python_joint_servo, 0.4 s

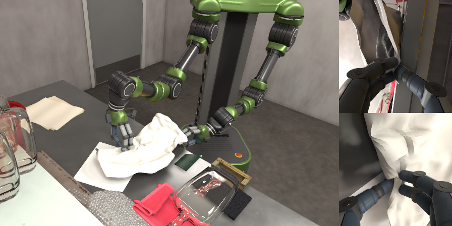R joints 39 52 68 -12 -111 -82, 645 -619 786, 49 20 -85, 61 62 50, 7, tips 0 -11 143, 12 14 146, -12 11 145. L joints -46 29 72 21 -45 -24, 574 -388 759, 45 -88 15, 7 -14 -99, 0, tips 0 6 147, 12 -5 148, -12 -4 148. Torso joints 335. Camera 1350 -570 1403, -83 13 -55, 11 99 7
right.servo_j([0.675, 0.907, 1.185, -0.215, -1.936, -1.437])
right.gripper.move(0.007)
right.move_thumb(0.000, -0.011, 0.143)
right.move_index(0.012, 0.014, 0.146)
right.move_middle(-0.012, 0.011, 0.145)
left.servo_j([-0.803, 0.503, 1.265, 0.360, -0.794, -0.417])
left.gripper.move(0.000)
left.move_thumb(0.000, 0.006, 0.147)
left.move_index(0.012, -0.005, 0.148)
left.move_middle(-0.012, -0.004, 0.148)
torso.move(0.335)

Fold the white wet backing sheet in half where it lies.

right.servo_j([0.676, 0.908, 1.182, -0.214, -1.935, -1.437])
right.gripper.move(0.002)
right.move_thumb(0.000, -0.010, 0.144)
right.move_index(0.012, 0.009, 0.144)
right.move_middle(-0.012, 0.010, 0.144)
left.move_thumb(0.000, -0.010, 0.138)
left.move_index(0.012, 0.008, 0.141)
left.move_middle(-0.012, 0.009, 0.141)
